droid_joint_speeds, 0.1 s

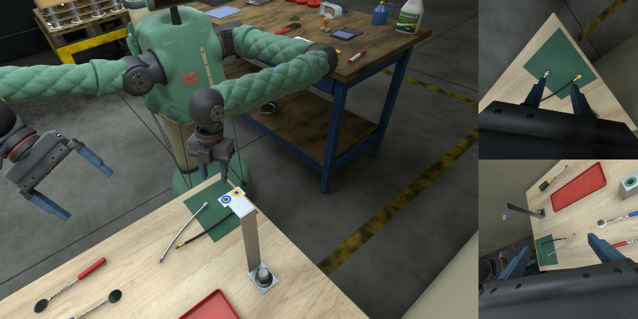R joints -4 109 18 104 121 -59 26, 719 -561 266, 55 35 -76, -3 -90 -43, 110. L joints 96 3 -80 86 93 -93 29, 716 -281 110, 5 -11 -99, 82 57 -3, 48. Torso joints 467. Camera 1215 -495 671, -62 37 -69, 59 80 -10

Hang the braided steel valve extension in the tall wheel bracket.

[0.00, 0.02, 0.01, -0.01, 0.02, -0.02, 0.00, 0.00, -0.02, -0.08, -0.10, -0.01, 0.02, 0.21, -0.66, 0.62, -0.017]
